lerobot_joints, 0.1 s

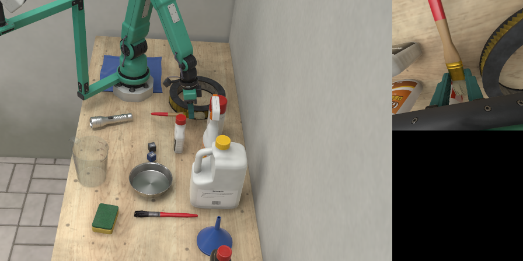R joints -2 7 140 22 -44, 320 11 69, 19 1 -98, -71 69 -13, 26. Camera 1293 -1175 1362, -46 58 -67, 73 68 9
{"j1.pos": -2.0, "j2.pos": 6.7, "j3.pos": 140.2, "j4.pos": 22.1, "j5.pos": -44.0, "grip.pos": 24}

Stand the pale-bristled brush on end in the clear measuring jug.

{"j1.pos": -2.0, "j2.pos": 5.7, "j3.pos": 140.1, "j4.pos": 23.2, "j5.pos": -44.0, "grip.pos": 0}
